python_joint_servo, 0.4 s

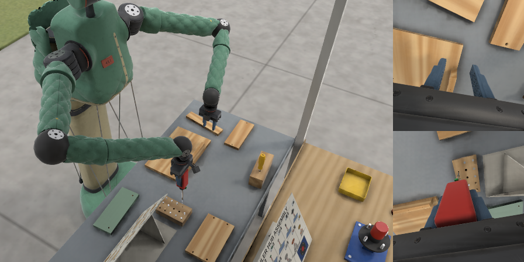R joints 104 52 -123 113 -91 66 59, 706 -276 253, 0 0 -100, -1 -100 0, 42. L joints 66 51 -92 121 66 -80 -19, 600 188 134, 0 -1 -100, 100 -1 0, 45. Torso joints 851. Base. Camera 1258 -1174 1612, -34 62 -71, 87 49 2
right.servo_j([1.814, 0.901, -2.147, 1.969, -1.591, 1.154, 1.036])
right.gripper.move(0.042)
left.servo_j([1.147, 0.897, -1.604, 2.104, 1.149, -1.390, -0.327])
left.gripper.move(0.045)
torso.move(0.851)
base.move(0.000, 0.000, 0.000)

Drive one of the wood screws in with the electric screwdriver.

right.servo_j([1.819, 0.904, -2.145, 1.972, -1.588, 1.158, 1.036])
right.gripper.move(0.032)
left.servo_j([1.147, 0.660, -1.602, 2.046, 1.131, -1.461, -0.163])
